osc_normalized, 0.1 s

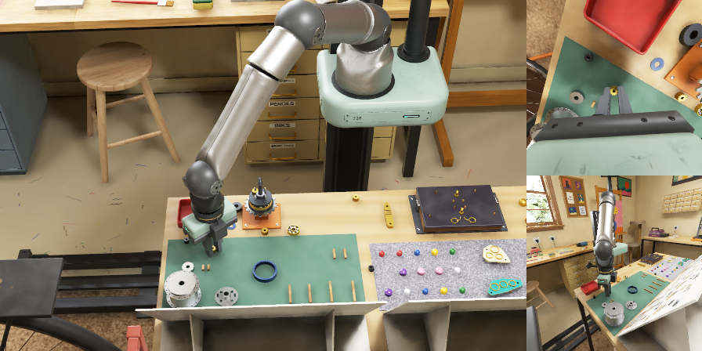R 522 -383 14, 0 0 -100, -57 82 0, 12. Base. Camera 1534 -255 1266, -70 -1 -71, 2 100 -3

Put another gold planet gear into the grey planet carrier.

[-0.004, 0.006, 0.059, 0.000, 0.000, 0.000, 0.85, 0.000, 0.000, 0.000]
